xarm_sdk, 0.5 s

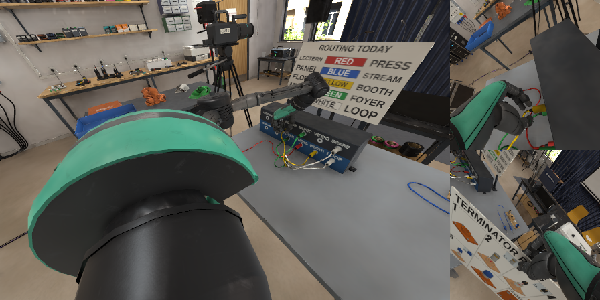R 583 -330 372, -6 0 -100, 71 70 -5, 0, tips 15 40 125, 21 53 126, 4 51 123, -12 48 122, -27 49 108. L 486 527 108, 10 -7 -99, 52 -85 12, 15, tips 15 -33 124, 25 -62 126, 6 -64 125, -10 -40 62, -22 -39 56. Base. Head 69 37. Camera 73 81 479, 23 74 -63, 93 -36 -9
right.set_servo_cartesian([582.8, -329.8, 372.0, -177.4, -2.6, 134.5])
right.set_gripper_position(0)
right.move_thumb(15.0, 40.2, 124.5)
right.move_index(20.6, 52.9, 126.1)
right.move_middle(3.6, 51.0, 122.9)
right.move_ring(-12.3, 47.6, 121.8)
right.move_little(-27.2, 49.5, 108.4)
left.set_servo_cartesian([486.0, 526.5, 108.0, 173.4, -2.8, 31.7])
left.set_gripper_position(136)
left.move_thumb(14.8, -32.5, 124.3)
left.move_index(25.0, -62.2, 126.3)
left.move_middle(6.2, -63.6, 124.9)
left.move_ring(-9.9, -39.5, 61.9)
left.move_little(-21.6, -38.9, 56.4)
base.move(0.0, 0.0, 0.0)
head.move(69.0, 37.3)

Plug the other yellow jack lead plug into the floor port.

right.set_servo_cartesian([581.8, -330.0, 373.3, -177.5, -2.5, 134.5])
right.move_thumb(13.3, 73.1, 107.5)
right.move_index(18.3, 28.6, 113.0)
right.move_middle(4.3, 45.9, 120.0)
right.move_ring(-11.6, 42.4, 119.2)
right.move_little(-27.3, 49.4, 108.3)
left.set_servo_cartesian([483.0, 526.3, 108.6, 173.3, -2.8, 31.6])
left.set_gripper_position(274)
left.move_thumb(15.0, -23.7, 124.5)
left.move_index(24.3, -69.8, 125.9)
left.move_middle(6.2, -69.4, 125.0)
left.move_ring(-9.9, -39.7, 64.9)
left.move_little(-21.4, -38.7, 58.5)
base.move(-0.2, -0.1, 0.0)
head.move(68.9, 37.3)
